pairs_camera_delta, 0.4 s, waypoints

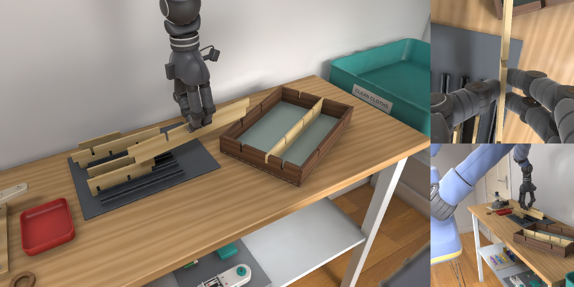R -52 -55 784, 5 81 59, 58 45 -67, 0, tips 0 -11 176, 15 11 178, -15 11 178. Base. Camera 1425, -4 -79 -61

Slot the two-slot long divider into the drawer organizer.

position x=+139 y=-58 z=+69 rotation rx=+0.5 ry=-7.7 rz=-7.5 thumb thumb_x=+0 thumb_y=+22 thumb_z=-11 index index_x=+0 index_y=-17 index_z=-8 middle middle_x=+0 middle_y=-18 middle_z=-8 | base forward=+0 left=+0 turn_left=+0.0
